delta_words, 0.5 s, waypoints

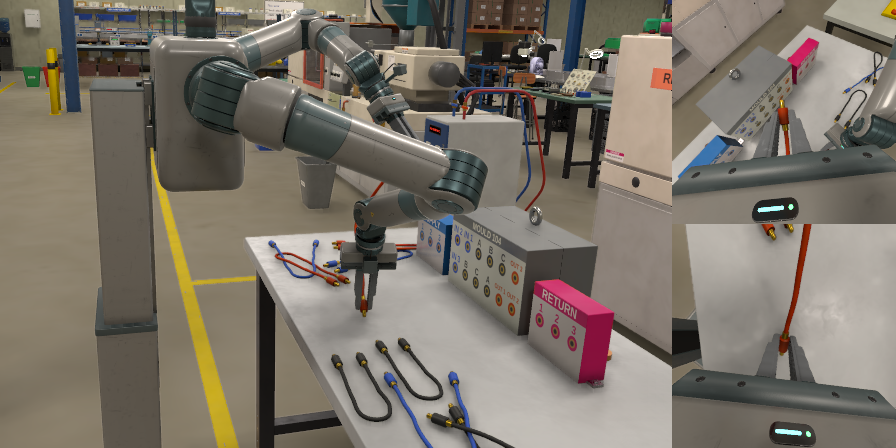R 89 655 1555, -2 96 28, 100 0 8, 17. L 216 306 1654, 57 77 -30, -47 0 -89, 17. Base. Camera 1544, 1 28 96, 100 -3 0

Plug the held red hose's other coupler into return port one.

R right 55 up 105 near 36 tipnear 7 ccw 19 tipright 2 close 17 L right 2 down 5 near 3 ccw 1 tipleft 1 close 17 B500500500
